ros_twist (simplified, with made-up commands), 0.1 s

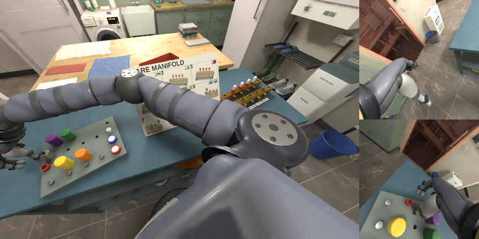R 566 215 103, -1 0 -100, 45 89 -1, 39, tips 15 20 124, 24 74 125, 7 74 125, -10 40 66, -21 39 60. L 297 559 239, 0 0 -100, -87 -48 0, 96, tips 15 12 123, 21 -106 124, 4 -106 125, -13 -107 122, -28 -104 102. Base. Head -45 52. Camera 103 -52 518, 43 -43 -79, -71 -70 0

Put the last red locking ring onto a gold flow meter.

right_twist: {linear: {x: -0.001, y: 0.004, z: -0.036}, angular: {x: 0.00, y: 0.00, z: 0.00}}
right_gripper: {position: 0.039}
right_thumb: {thumb_x: 0.000, thumb_y: 0.000, thumb_z: 0.000}
right_index: {index_x: 0.000, index_y: 0.000, index_z: 0.000}
right_middle: {middle_x: 0.000, middle_y: 0.000, middle_z: 0.000}
right_ring: {ring_x: 0.000, ring_y: 0.000, ring_z: 0.000}
right_little: {little_x: 0.000, little_y: 0.000, little_z: 0.000}
left_twist: {linear: {x: 0.000, y: 0.000, z: 0.000}, angular: {x: 0.00, y: 0.00, z: 0.00}}
left_gripper: {position: 0.096}
left_thumb: {thumb_x: 0.000, thumb_y: 0.000, thumb_z: 0.000}
left_index: {index_x: 0.000, index_y: 0.000, index_z: 0.000}
left_middle: {middle_x: 0.000, middle_y: 0.000, middle_z: 0.000}
left_ring: {ring_x: 0.000, ring_y: 0.000, ring_z: 0.000}
left_little: {little_x: 0.000, little_y: 0.000, little_z: 0.000}
cmd_vel: {linear: {x: 0.000, y: 0.000}, angular: {z: 0.00}}
head: {pan: 0.00, tilt: 0.00}
